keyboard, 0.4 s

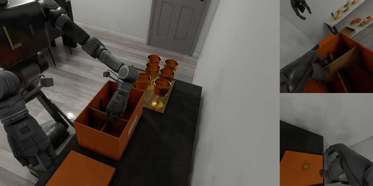R -219 492 253, 0 100 0, 71 0 -71, 52, tips 15 14 124, 24 80 125, 6 80 125, -10 40 66, -22 39 60. L -66 662 543, -5 100 -8, 35 9 93, 0, tips 15 -39 124, 24 -52 125, 6 -52 125, -10 -40 59, -21 -38 54. Base. Camera 826, 6 67 74, 100 -9 0

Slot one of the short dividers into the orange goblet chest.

L> f36
